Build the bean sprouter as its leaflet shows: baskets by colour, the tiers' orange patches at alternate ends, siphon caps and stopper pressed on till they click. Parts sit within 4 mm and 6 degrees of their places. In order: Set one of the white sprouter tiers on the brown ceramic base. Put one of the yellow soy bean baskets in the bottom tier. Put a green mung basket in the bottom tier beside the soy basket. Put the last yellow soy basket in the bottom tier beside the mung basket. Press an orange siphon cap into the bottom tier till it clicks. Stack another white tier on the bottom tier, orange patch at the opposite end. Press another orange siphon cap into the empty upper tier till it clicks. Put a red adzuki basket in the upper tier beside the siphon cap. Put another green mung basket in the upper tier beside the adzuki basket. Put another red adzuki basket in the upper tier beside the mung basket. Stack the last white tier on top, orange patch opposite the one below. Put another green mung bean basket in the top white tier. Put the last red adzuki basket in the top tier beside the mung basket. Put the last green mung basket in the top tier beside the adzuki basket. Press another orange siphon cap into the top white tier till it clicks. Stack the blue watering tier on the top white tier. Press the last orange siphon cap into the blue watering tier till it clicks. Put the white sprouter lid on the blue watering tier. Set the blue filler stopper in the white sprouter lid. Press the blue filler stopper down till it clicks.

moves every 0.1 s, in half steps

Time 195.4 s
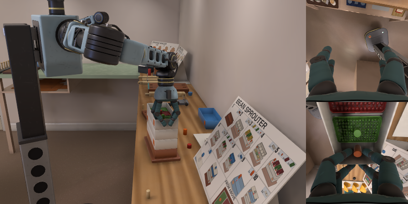C518 R516593468503599484598500519027t519480631i519522631m481514632r481486631e471518417 L429559629500600500517500401112t519566631i519434631m481434631r481566631e357527644

R499444502t500496500i500504500
R504418505i500498500
R511408512500494500500t500495500i500502500m500508499r500492499
R523432523501472503500t500482500i500515500m500519499r500481499
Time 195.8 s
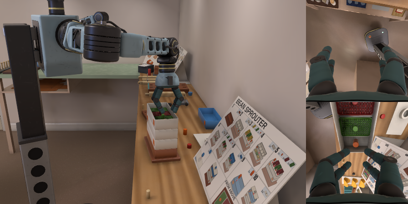C518 R517579470504599485598499521034t519475631i519525631m481524631r481476631e470517416 L429559629500600500517500401112t519566631i519434631m481434631r481566631e357527644

R530466530501448503500t500471501i500528501m500530500r500470500
R537494535503432502500t500468500i500533500m500533500r500467500
R538504536503426502500
R538506536503424502500i500514499
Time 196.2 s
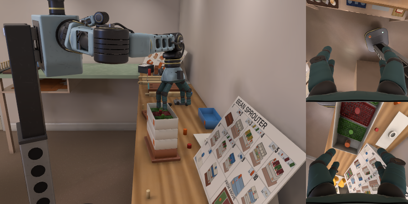C518 R524577476507599488581501558099t519442631i519557632m481556632r481443632e475519420 L429559629500600500517500401112t519566631i519434631m481434631r481566631e357527644

R537506535503424502500
R537506535503424502500
R538508536503424502500
R538508536503424502500
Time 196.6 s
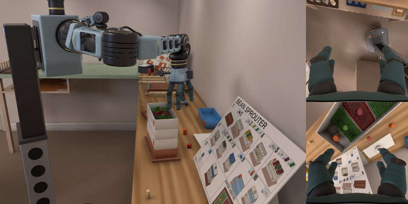C518 R531579483509599494546501589104t519440631i519560631m481560631r481440631e480521424 L429559629500600500517500401112t519566631i519434631m481434631r481566631e357527644

R538508536502422504500
R540506534502422504500
R540506534502424504500e533510533
R538506536501424503500e534506535
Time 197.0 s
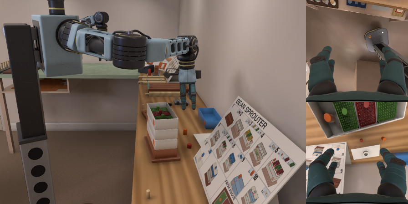C518 R538580489507600500500500600104t519440631i519560631m481560631r481440631e486523429 L429559629500600500517500401112t519566631i519434631m481434631r481566631e357527644

R538506536501424503500
R538506536501424503500
R537508535501424503500
R535514534499424502500
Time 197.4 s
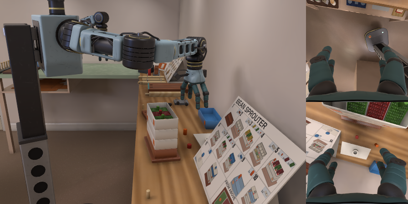C518 R545582496504600502454500589104t519440631i519560631m481560631r481440631e492525436 L429559629500600500517500401112t519566631i519434631m481434631r481566631e357527644

R532520531499424502500
R526532525497424501500
R519540518497424501500
R510548510497424501500
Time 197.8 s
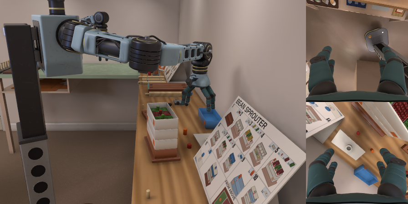C518 R550588501501600502419500558104t519440631i519560631m481560631r481440631e496528443 L429559629500600500517500401112t519566631i519434631m481434631r481566631e357527644

R503552502497424501500
R498554499497424501500
R497554498497426501500e505510513
R498546499497434501500
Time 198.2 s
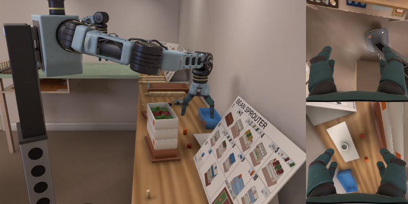C518 R550597501499600501401499515104t519440631i519560631m481560631r481440631e497531446 L429559629500600500517500401112t519566631i519434631m481434631r481566631e357527644

R498536499497446501500
R498522499498468499500
hold
hold
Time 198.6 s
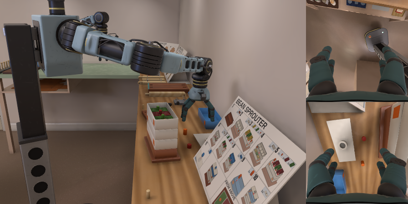C518 R551601501499600500400499496104t519440631i519560631m481560631r481440631e498532448 L429559629500600500517500401112t519566631i519434631m481434631r481566631e357527644

hold
R498498499500500500500 B500501500
B504506500
B510515500
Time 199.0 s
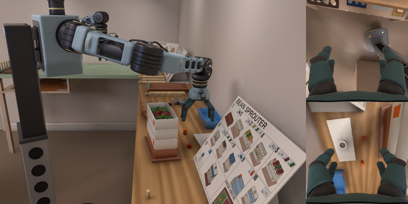C518 R551601502499600500400499496104t519440631i519560631m481560631r481440631e498532449 L429559630500600501517501401112t519566631i519434631m481434631r481566631e357527645

B517526500
B523536500
B528543501
B532549501
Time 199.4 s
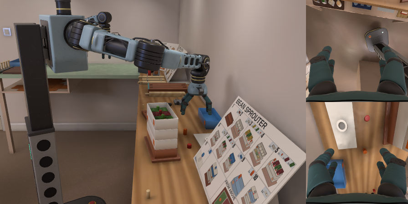C518 R552601523499600500400499496104t519440631i519560631m481560631r481440631e499532466 L430560651500600500517500401112t519566631i519434631m481434631r481566631e358527663

B534552500
B534552500
B533550500
B530546500
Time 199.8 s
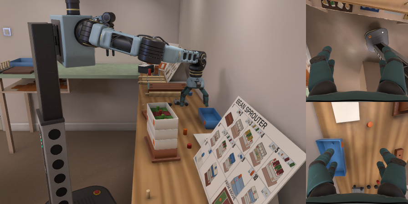C518 R554601547499600499400499496104t519440631i519560631m481560631r481440631e501532493 L432560674500600500517500401112t519566631i519434631m481434631r481566631e360527689

B526540500
B520532501
B514521501
B507510500
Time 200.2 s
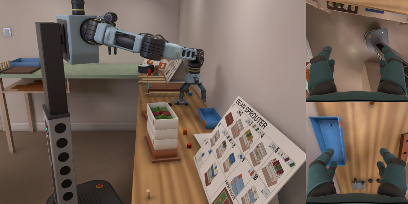C518 R554601565500600499400500496104t519440631i519560631m481560631r481440631e502532510 L432560693500600500517500401112t519566631i519434631m481434631r481566631e361526706

hold
hold
hold
hold
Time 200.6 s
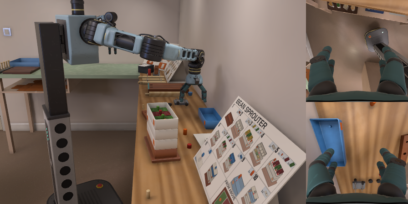C518 R555601563499600500400499496104t519440631i519560631m481560631r481440631e502532510 L433559691500600501517501401112t519566631i519434631m481434631r481566631e361526707

hold
hold
hold
hold
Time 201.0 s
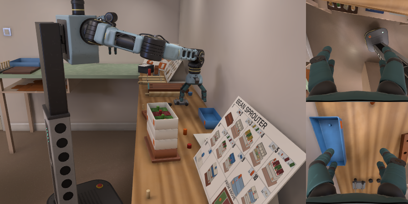C518 R555601564499600499400499496104t519440631i519560631m481560631r481440631e502532511 L433560692500600500517500401112t519566631i519434631m481434631r481566631e361527707

hold
hold
hold
hold
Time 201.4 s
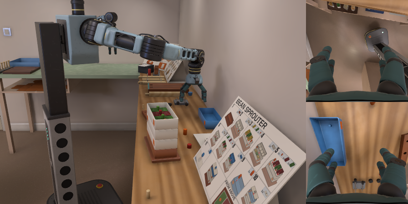C518 R555601564499600499400499496104t519440631i519560631m481560631r481440631e502532511 L433559692500600500517500401112t519566631i519434631m481434631r481566631e361527707

hold
hold
hold
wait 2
R501524498
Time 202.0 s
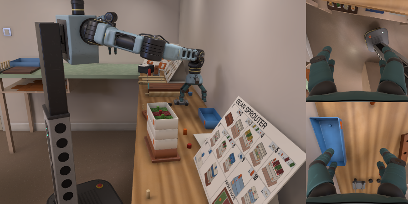C518 R555601564499600500400499496104t519440631i519560631m481560631r481440631e502532511 L433559692500600500517500401112t519566631i519434631m481434631r481566631e361527707

R504550498
R505570496
R505576496501500498500
R504578498
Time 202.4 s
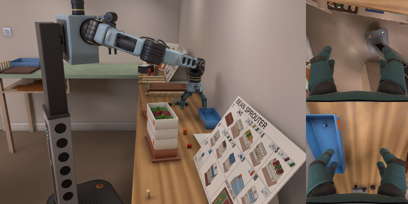C518 R556614564499600500400499496104t519440631i519560631m481560631r481440631e502536514 L433559692500600500517500401112t519566631i519434631m481434631r481566631e361527707

R499572497
R488556497
R475536498
R461518497
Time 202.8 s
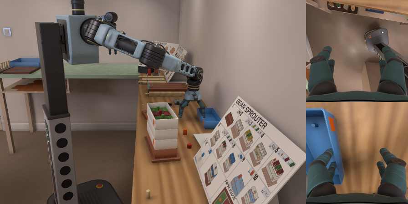C518 R554623563500600500400500496104t519440631i519560631m481560631r481440631e502540515 L433559692500600500517500401112t519566631i519434631m481434631r481566631e361527707

R452506499
R449500497
R452500499
R467500499
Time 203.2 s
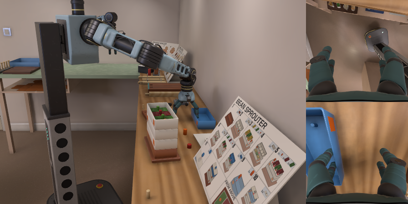C518 R545624563500600500400500496104t519440631i519560631m481560631r481440631e499539510 L433559692500600500517500401112t519566631i519434631m481434631r481566631e361527707

R484496499
R496478499
R506460499
R527456499
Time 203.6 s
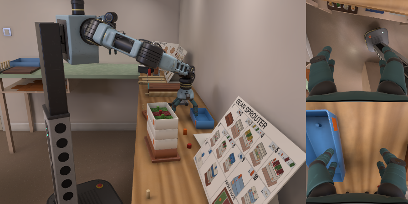C518 R545620563500600500400500496104t519440631i519560631m481560631r481440631e499538508 L433559692500600500517500401112t519566631i519434631m481434631r481566631e361527707

R553464500
R584478501e526496554
R603490502
R597496503
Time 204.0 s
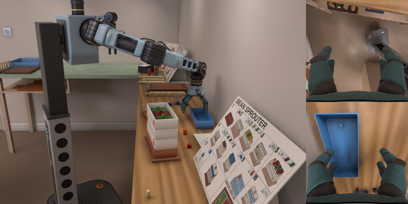C518 R560616564499600500400499496104t519440631i519560631m481560631r481440631e503537516 L433559692500600500517500401112t519566631i519434631m481434631r481566631e361527707

R574500502
R542498499
hold
R504498498
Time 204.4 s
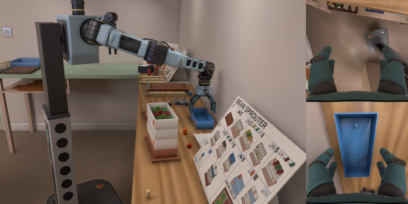C518 R568616564499600500400499496104t519440631i519560631m481560631r481440631e505539526 L433559692500600500517500401112t519566631i519434631m481434631r481566631e361527707

hold
hold
hold
hold
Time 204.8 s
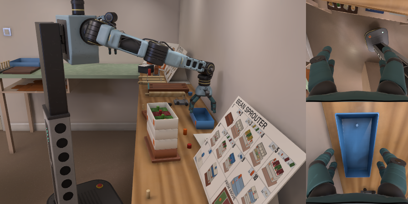C518 R568616564500600500400500496104t519440631i519560631m481560631r481440631e505539526 L433560692500600500517500401112t519566631i519434631m481434631r481566631e361527707

hold
hold
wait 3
R496512499
R493526500
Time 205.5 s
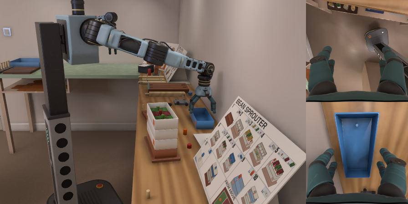C518 R568618564500600500400500496104t519440631i519560631m481560631r481440631e505539526 L433559692500600500517500401112t519566631i519434631m481434631r481566631e361527707

R493536500
R496536499t500506500i500495500m500495500r500505500
R497524498501500498500
R497512498r500505500
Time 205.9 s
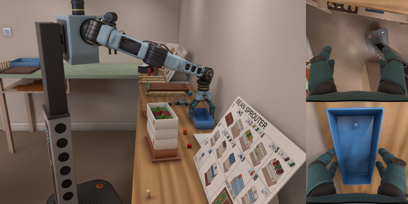C518 R567623564500600500400500496095t519445631i519556631m481556631r481444631e505542528 L433559692500600500517500401112t519566631i519434631m481434631r481566631e361527707

Rt500505500i500496500m500496500r500505500
Rt500505500i500496500m500496500r500505500
Rt500501500i500496500m500496500r500505500
Ri500496500m500496500r500505500
Rt500501500i500499500m500499500r500501500
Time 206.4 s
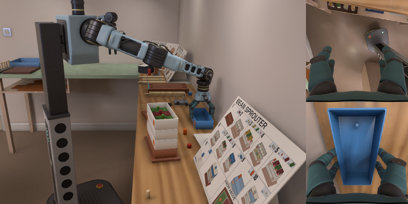C518 R567624564500600500400500496089t519448631i519553631m481552631r481448631e504542528 L433559692500600500517500401112t519566631i519434631m481434631r481566631e361527707

Rt500509501i500490501m500489501r500511501
Rt500516501i500479501m500479501r500522501
R497492501t500520500i500471499m500471499r500529499
R497468501
R498440499i500472499
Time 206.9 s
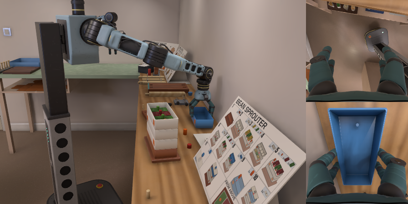C518 R567621564500600500400500496084t519451631i519551631m481551631r481451631e505541527 L433560692500600500517500401112t519566631i519434631m481434631r481566631e361527707

R498408496
R495392494500502500500
R486394478500514500500
R475408461502530501500
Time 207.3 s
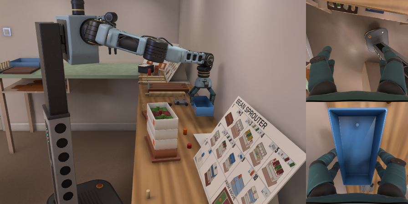C518 R566603562501600500400501501084t519451631i519551631m481551631r481451631e505535519 L433560692500600500517500401112t519566631i519434631m481434631r481566631e361527707

R465428445501552503500e478462429
R459446433501568503500
R456456426501578503500
R456458426501580503500
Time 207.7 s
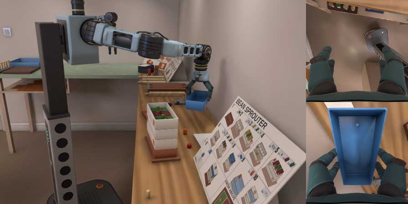C518 R560594551501600501408501540084t519451631i519551631m481551631r481451631e500529505 L433559692500600500517500401112t519566631i519434631m481434631r481566631e361527707

R456458426501580503500
R455458428501580503500
R455458428501582503500
R456458426499582502500
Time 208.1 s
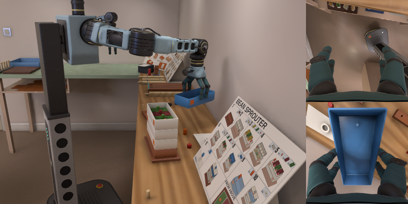C518 R552586538501600501439500579084t519451631i519551631m481551631r481451631e491525493 L433559692500600500517500401112t519566631i519434631m481434631r481566631e361527707

R454460425499582502500
R453460427501580503500
R455458428502580501500
R456458426501582503500
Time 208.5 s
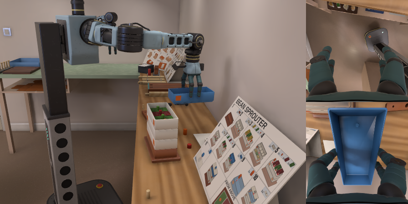C518 R545579525501600501484500599084t519451631i519551631m481551631r481451631e481520484 L433559691500600500517500401112t519566631i519434631m481434631r481566631e361527707

R456458426499582502500
R455458428501582503500
R455458428502582501500
R455458428502582501500
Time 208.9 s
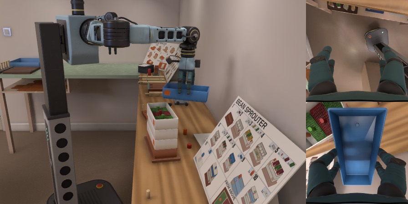C518 R538572512501600501533499594084t519451631i519551631m481551631r481451631e470516478 L433559692500600500517500401112t519566631i519434631m481434631r481566631e361527707

R456458426499580502500e436484476
R455458428499580502500e443492481
R456462429499578502500e445490484
R459468433500576500500e446488487
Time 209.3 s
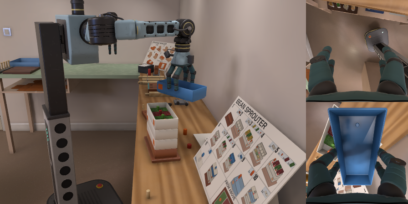C518 R531565499501600500574499567084t519451631i519551631m481551631r481451631e459513474 L433559691500600500517500401112t519566631i519434631m481434631r481566631e361527707

R463492444500572500500e455490491
R470520455500568500500
R480544472501564503500
R490554486500558500500
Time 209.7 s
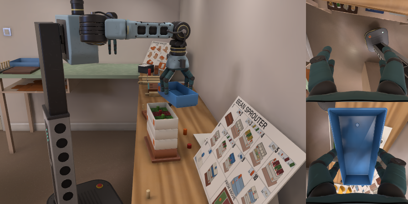C518 R526569492500600501595500531084t519451631i519551631m481551631r481451631e452511472 L433559691500600500517500401112t519566631i519434631m481434631r481566631e361527707

R496540495500540500500
hold
hold
hold
hold
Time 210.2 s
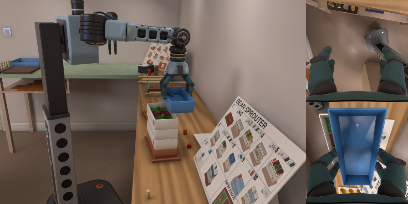C518 R526573491500600500598500518084t519451631i519551631m481551631r481451631e452511472 L433559692500600500517500401112t519566631i519434631m481434631r481566631e361527707

hold
R497498501
hold
R496498502
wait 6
